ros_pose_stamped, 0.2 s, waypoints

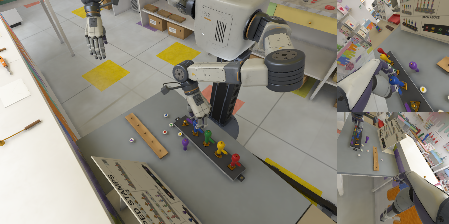R 540 -319 1112, 0 0 -100, 65 76 0, 96, tips 15 -12 123, 21 106 124, 4 106 125, -13 107 122, -28 104 102. L 482 204 960, 0 0 -100, -21 -98 0, 19, tips 16 -31 124, 24 -64 126, 6 -65 125, -10 -40 62, -21 -39 56. Base. Camera 885 500 1638, -42 -48 -77, -71 70 -5
right_pose: {position: {x: 0.5401, y: -0.3191, z: 1.1124}, orientation: {x: -0.344, y: -0.939, z: 0.000, w: 0.000}}
right_gripper: {position: 0.0960}
right_thumb: {thumb_x: 0.0150, thumb_y: -0.0120, thumb_z: 0.1231}
right_index: {index_x: 0.0211, index_y: 0.1057, index_z: 0.1242}
right_middle: {middle_x: 0.0040, middle_y: 0.1063, middle_z: 0.1253}
right_ring: {ring_x: -0.0125, ring_y: 0.1067, ring_z: 0.1216}
right_little: {little_x: -0.0281, little_y: 0.1044, little_z: 0.1022}
left_pose: {position: {x: 0.4815, y: 0.2036, z: 0.9603}, orientation: {x: -0.994, y: 0.106, z: 0.001, w: 0.000}}
left_gripper: {position: 0.0188}
left_thumb: {thumb_x: 0.0156, thumb_y: -0.0307, thumb_z: 0.1240}
left_index: {index_x: 0.0240, index_y: -0.0637, index_z: 0.1256}
left_middle: {middle_x: 0.0063, middle_y: -0.0654, middle_z: 0.1250}
left_ring: {ring_x: -0.0098, ring_y: -0.0401, ring_z: 0.0619}
left_little: {little_x: -0.0208, little_y: -0.0394, little_z: 0.0563}
base: {forward: 0.0000, left: 0.0000, turn_left: 0.000}

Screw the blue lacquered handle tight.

right_pose: {position: {x: 0.5400, y: -0.3190, z: 1.1125}, orientation: {x: -0.343, y: -0.939, z: 0.000, w: 0.000}}
right_ring: {ring_x: -0.0126, ring_y: 0.1067, ring_z: 0.1216}
left_pose: {position: {x: 0.4807, y: 0.2036, z: 0.9595}, orientation: {x: -0.965, y: 0.261, z: 0.001, w: 0.001}}
left_gripper: {position: 0.0042}
left_thumb: {thumb_x: 0.0182, thumb_y: -0.0574, thumb_z: 0.1134}
left_index: {index_x: 0.0216, index_y: -0.0487, index_z: 0.1206}
left_middle: {middle_x: 0.0059, middle_y: -0.0514, middle_z: 0.1191}
left_ring: {ring_x: -0.0098, ring_y: -0.0401, ring_z: 0.0589}
left_little: {little_x: -0.0209, little_y: -0.0394, little_z: 0.0550}
base: {forward: 0.0000, left: 0.0001, turn_left: 0.000}
